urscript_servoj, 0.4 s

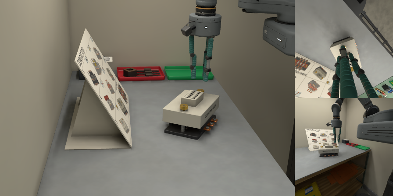R joints 27 -70 28 125 -8 30 134, 422 137 1001, 0 0 -100, -99 14 0, 36. Torso joints 876. Base. Camera 722 1446 1427, -9 -93 -36, -100 9 1
servoj([0.4658, -1.2209, 0.4964, 2.1855, -0.1401, 0.5270, 2.3387])
rq_move(184)
set_torso([0.876])
set_base([0.000, 0.000, 0.0000])

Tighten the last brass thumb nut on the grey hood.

servoj([0.4279, -1.1691, 0.3232, 2.1388, -0.1992, 0.7896, 2.2420])
